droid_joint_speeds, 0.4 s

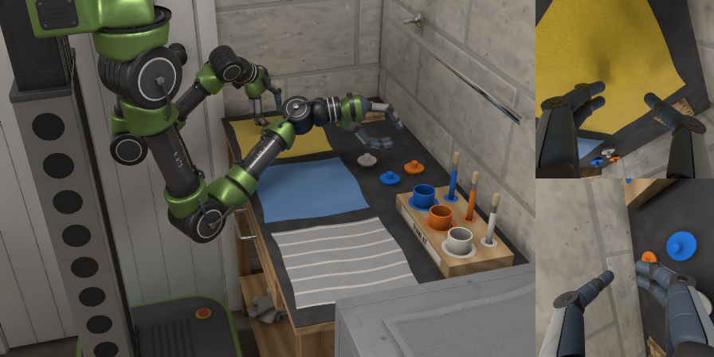R joints -29 7 112 -70 -44 -127, 653 -79 923, 82 -22 -52, -52 6 -85, 29, tips 0 -24 146, 12 22 147, -12 23 147. L joints -4 -15 147 -28 -81 -140, 428 252 851, 34 0 -94, 72 64 26, 54, tips 0 36 146, 12 -35 146, -12 -35 146. Torso joints 475. Base. Camera 90 -1339 1649, 17 83 -53, 97 -22 -5

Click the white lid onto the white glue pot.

[-0.09, 0.22, -0.03, 0.33, -0.62, -0.01, 0.77, 0.000, 0.000, 0.000, 0.000, 0.000, 0.000, 0.000, 0.000, 0.000, 0.00, 0.00, 0.00, 0.00, 0.00, 0.00, 0.57, 0.000, 0.000, 0.000, 0.000, 0.000, 0.000, 0.000, 0.000, 0.000, 0.000, 0.000, 0.000, 0.000]
